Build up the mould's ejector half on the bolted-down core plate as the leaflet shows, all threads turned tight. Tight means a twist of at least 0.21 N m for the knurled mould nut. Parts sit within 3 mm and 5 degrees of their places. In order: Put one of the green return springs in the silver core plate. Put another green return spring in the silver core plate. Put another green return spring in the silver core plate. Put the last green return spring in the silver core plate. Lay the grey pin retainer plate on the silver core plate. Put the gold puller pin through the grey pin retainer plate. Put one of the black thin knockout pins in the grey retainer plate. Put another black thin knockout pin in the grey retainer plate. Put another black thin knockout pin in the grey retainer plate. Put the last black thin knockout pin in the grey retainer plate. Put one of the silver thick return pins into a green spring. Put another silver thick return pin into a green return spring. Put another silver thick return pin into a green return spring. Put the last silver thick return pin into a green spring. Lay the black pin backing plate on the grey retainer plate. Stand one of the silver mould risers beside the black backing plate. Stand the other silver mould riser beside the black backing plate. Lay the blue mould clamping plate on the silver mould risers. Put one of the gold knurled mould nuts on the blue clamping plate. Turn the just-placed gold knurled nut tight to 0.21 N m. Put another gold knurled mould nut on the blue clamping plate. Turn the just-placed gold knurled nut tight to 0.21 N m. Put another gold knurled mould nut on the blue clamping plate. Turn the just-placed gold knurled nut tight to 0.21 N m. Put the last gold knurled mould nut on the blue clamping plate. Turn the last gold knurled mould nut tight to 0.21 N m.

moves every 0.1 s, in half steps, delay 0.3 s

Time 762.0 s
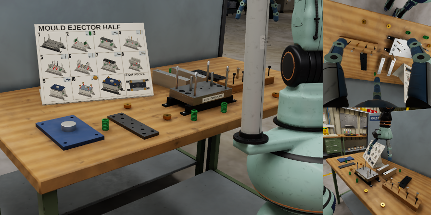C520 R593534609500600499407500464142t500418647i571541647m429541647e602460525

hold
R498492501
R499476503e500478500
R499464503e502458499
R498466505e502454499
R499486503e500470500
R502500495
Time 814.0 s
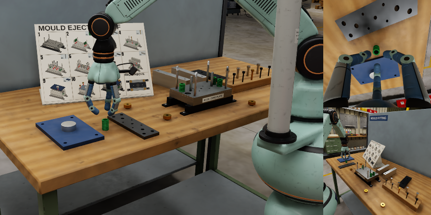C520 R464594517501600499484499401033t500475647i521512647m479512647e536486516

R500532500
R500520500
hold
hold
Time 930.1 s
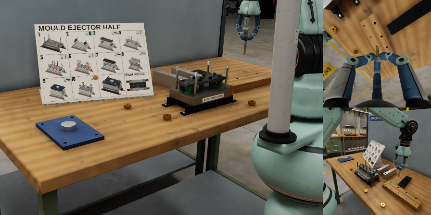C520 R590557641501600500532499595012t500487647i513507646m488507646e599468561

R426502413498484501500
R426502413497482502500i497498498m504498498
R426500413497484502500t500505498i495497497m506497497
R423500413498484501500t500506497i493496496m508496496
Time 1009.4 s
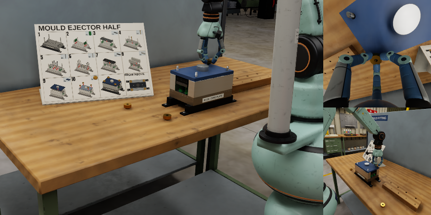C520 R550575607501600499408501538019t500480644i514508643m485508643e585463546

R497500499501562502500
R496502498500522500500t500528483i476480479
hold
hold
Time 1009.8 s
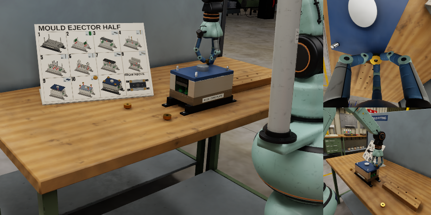C520 R550575608501600499460501592019t500480644i513508643m484508643e585463546

hold
R499502498501542502500
R502502499501586502500
R502502499500602500500
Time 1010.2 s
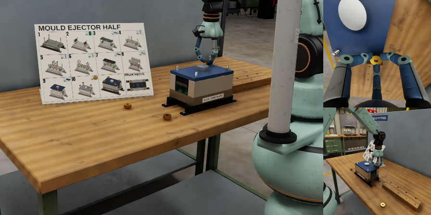C520 R550575608501600499469501595019t500480644i514508643m484508643e585463546

R502502499500602500500
R502502499502602499500
R501502497502602499500
R501502497500602500500
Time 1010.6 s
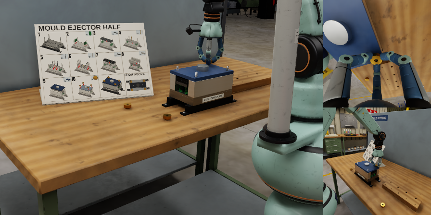C520 R551575608501600499529501596019t500480644i514508643m485508643e585463547

R501502497500604500500
R499502498502602499500
R499502498502602499500
R499502498502600499500
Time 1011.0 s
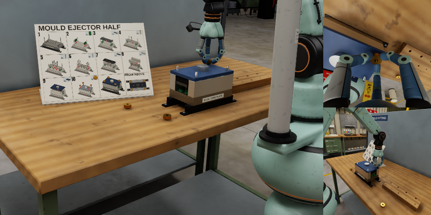C520 R551575608501600498588500548019t500480644i514508643m485508643e585463546

R499502498502602499500
R497502499502602499500
R497502499500594500500
R497502499500558500500
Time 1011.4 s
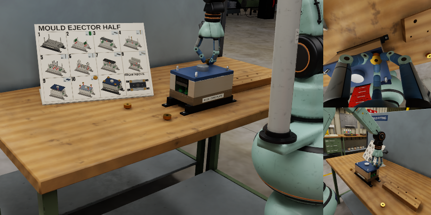C520 R551575607501600499596499473019t500480644i514508644m485508643e585463546

R498502501500520500500
hold
hold
Rt500515493i486489491m513489492
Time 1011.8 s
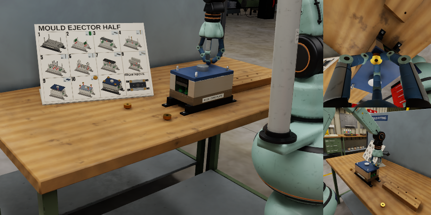C520 R551575607501600499568499427019t500480644i514508644m485508643e585463546

Rt500501500i499500500m501500500
Rt500498500i502501500m498501500
Rt500496500i503501500m497502500
Rt500493501i507504501m493503501
Rt500491502i510505502m491505502
Rt500495502
Rt500497501i505503501
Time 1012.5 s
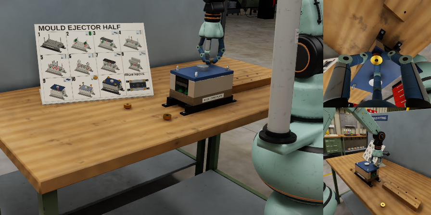C520 R551575607501600499568499426025t500478644i517510644m483510644e585463546

R499498498500472500500m498501501
R497496499500426500500
R497496499500394500500
R498498501500382500500
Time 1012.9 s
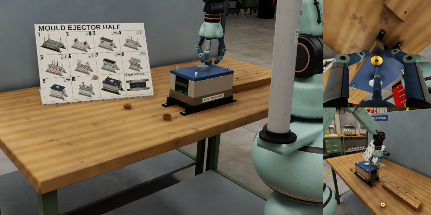C520 R551575607501600499568499427043t500470646i526514646m475515646e585463546

R500500500498382501500
R503500501498384501500
R503500501500384500500
R503500501500382500500
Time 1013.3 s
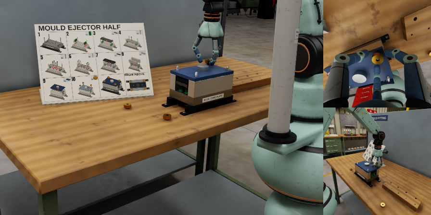C520 R550575607501600499599499489044t500470646i526515646m474515646e585463546

R500500500500382500500
R501500502498384501500
R501500502498380501500
R501500502500380500500
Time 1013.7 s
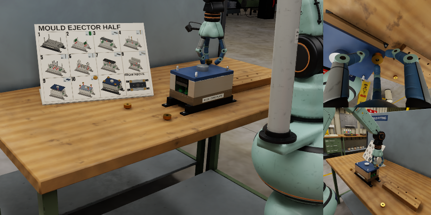C520 R551575607501600499571500571044t500470646i526515646m474515646e585463546

R501500502500384500500
R498500501499384498500
R498500501499382498500
R498500501498380501500
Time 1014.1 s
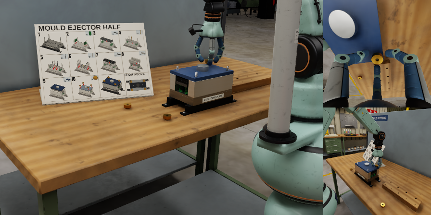C520 R551575607501600499489501599044t500470646i526515646m474515646e586463546

R498500501498380501500
R498500501500382500500
R498500501500382500500
R498500501498382501500
